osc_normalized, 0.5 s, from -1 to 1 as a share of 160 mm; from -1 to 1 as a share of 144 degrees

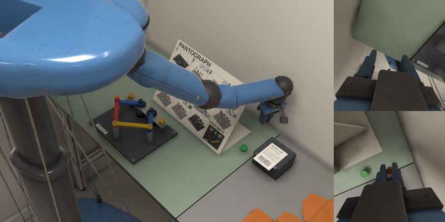R 555 -535 884, 12 17 -98, 82 -57 0, 15. L 368 254 935, 0 0 -100, -1 -100 0, 60. Base. Camera -679 -744 2146, 62 33 -72, 47 -88 0

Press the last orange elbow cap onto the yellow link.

[0.001, -0.001, 0.045, 0.000, 0.000, 0.000, 1.00, 0.002, -0.003, 0.040, 0.000, 0.000, 0.000, -0.28, 0.000, 0.000, 0.000]
